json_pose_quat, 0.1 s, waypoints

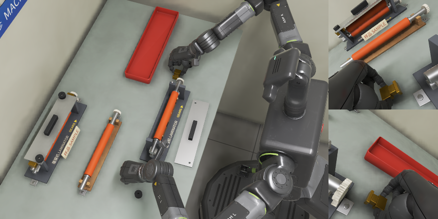R 500 -244 18, 0 11 -99, 100 0 0, 12, tips 15 27 124, 15 63 125, 6 45 63, -10 43 56, -22 42 51. L 501 247 19, 0 -10 -99, -100 0 0, 12, tips 15 -28 124, 15 -65 125, 6 -45 62, -10 -43 56, -22 -42 50. Base. Camera 219 784 1456, 16 -49 -85, -95 -33 1
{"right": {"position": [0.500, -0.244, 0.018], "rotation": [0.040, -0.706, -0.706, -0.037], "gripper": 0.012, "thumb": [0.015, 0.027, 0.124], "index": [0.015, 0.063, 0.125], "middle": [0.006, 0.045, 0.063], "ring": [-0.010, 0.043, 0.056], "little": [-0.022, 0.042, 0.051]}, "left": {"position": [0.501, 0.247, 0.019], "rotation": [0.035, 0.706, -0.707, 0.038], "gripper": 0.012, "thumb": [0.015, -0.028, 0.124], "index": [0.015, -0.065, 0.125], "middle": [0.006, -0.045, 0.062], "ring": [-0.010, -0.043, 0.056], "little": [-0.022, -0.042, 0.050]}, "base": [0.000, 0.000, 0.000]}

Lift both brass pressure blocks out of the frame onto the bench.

{"right": {"position": [0.500, -0.244, 0.019], "rotation": [0.039, -0.710, -0.702, -0.038], "gripper": 0.014, "thumb": [0.015, 0.025, 0.124], "index": [0.015, 0.064, 0.125], "middle": [0.006, 0.044, 0.064], "ring": [-0.010, 0.042, 0.056]}, "left": {"position": [0.501, 0.247, 0.020], "rotation": [0.034, 0.707, -0.706, 0.034], "gripper": 0.014, "thumb": [0.015, -0.026, 0.124], "index": [0.016, -0.065, 0.125], "middle": [0.006, -0.045, 0.063]}}
